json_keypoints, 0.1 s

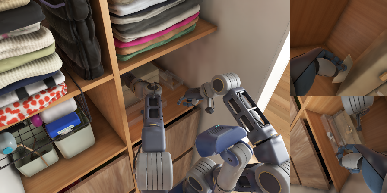R 383 -205 116, 7 -9 -99, 94 35 3, 0, tips 28 65 79, 24 93 102, 4 34 53, -8 32 49. L 670 -38 175, 76 13 -64, -64 -7 -77, 0, tips 18 -37 103, 18 -48 105, 5 -43 104, -10 -41 101. Camera -35 292 804, 60 -39 -70, -58 -81 -5
{"right": {"points": [375.6, -193.9, 235.0, 374.1, -208.7, 115.5, 392.8, -201.8, 116.0], "thumb": [27.6, 65.4, 79.4], "index": [24.0, 92.6, 101.7], "middle": [4.3, 33.6, 53.5], "ring": [-8.2, 31.8, 49.3]}, "left": {"points": [579.4, -54.0, 252.1, 663.7, -39.1, 167.3, 676.5, -37.7, 182.7], "thumb": [17.8, -37.0, 103.3], "index": [17.8, -48.1, 105.1], "middle": [5.0, -42.7, 104.3], "ring": [-10.2, -40.8, 100.7]}}

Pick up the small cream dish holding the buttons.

{"right": {"points": [389.3, -184.8, 253.8, 390.4, -202.3, 134.7, 408.5, -193.9, 135.3], "thumb": [27.7, 65.5, 79.8], "index": [24.0, 92.2, 101.5], "middle": [4.3, 33.6, 53.4], "ring": [-8.0, 31.9, 49.5]}, "left": {"points": [546.2, -45.3, 252.8, 631.2, -34.4, 168.1, 644.0, -33.8, 183.5], "thumb": [13.8, -63.8, 87.4], "index": [16.2, -27.7, 95.0], "middle": [4.4, -34.8, 99.7], "ring": [-9.3, -38.6, 99.3]}}
